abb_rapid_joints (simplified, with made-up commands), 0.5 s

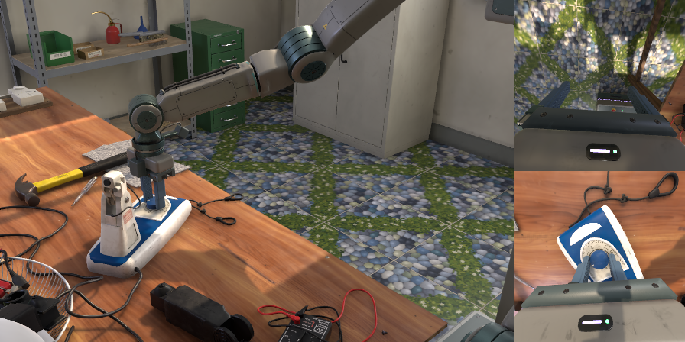R joints 29 34 40 31 -76 148, 557 -633 56, 0 0 -100, -10 99 0, 34. L joints 43 0 42 0 -85 0, 724 240 112, 0 0 -100, 0 -100 0, 110. Torso joints 857. Camera 1107 367 686, -58 -68 -45, -76 65 0
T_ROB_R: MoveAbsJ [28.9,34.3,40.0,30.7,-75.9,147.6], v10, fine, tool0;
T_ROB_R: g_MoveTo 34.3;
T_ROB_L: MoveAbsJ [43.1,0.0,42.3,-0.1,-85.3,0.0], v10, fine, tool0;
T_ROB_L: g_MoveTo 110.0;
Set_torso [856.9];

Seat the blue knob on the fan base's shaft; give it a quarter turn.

T_ROB_R: MoveAbsJ [27.9,34.8,42.7,31.2,-77.5,148.6], v30, fine, tool0;
T_ROB_R: g_MoveTo 59.8;
T_ROB_L: MoveAbsJ [42.9,0.0,42.6,-0.1,-85.5,0.0], v10, fine, tool0;
